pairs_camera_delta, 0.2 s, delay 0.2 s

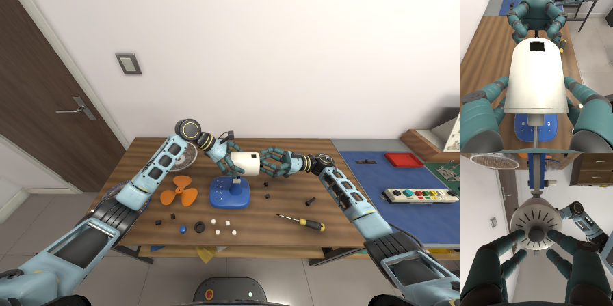R 124 29 568, -100 -7 -5, -2 74 -67, 32, tips 19 -24 131, 19 24 131, -19 24 131, -19 -24 131. L 28 37 578, 71 49 51, -2 73 -68, 77, tips 19 46 130, 19 -47 131, -19 -48 131, -19 48 131. Base. Head 0 47. Camera 681, 0 -68 -73

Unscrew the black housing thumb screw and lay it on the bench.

R: position x=+0 y=-6 z=+18 rotation rx=-59.6 ry=-1.1 rz=+1.1 grip=+1 thumb thumb_x=+0 thumb_y=+0 thumb_z=+0 index index_x=+0 index_y=+0 index_z=+0 ring ring_x=+0 ring_y=+1 ring_z=+0 | L: position x=-1 y=+1 z=+2 rotation rx=-0.2 ry=-0.2 rz=+0.4 grip=-15 thumb thumb_x=+0 thumb_y=-32 thumb_z=-4 index index_x=+3 index_y=+47 index_z=-11 middle middle_x=+3 middle_y=+47 middle_z=-10 ring ring_x=+3 ring_y=-45 ring_z=-9 | base forward=+0 left=+0 turn_left=+0.0
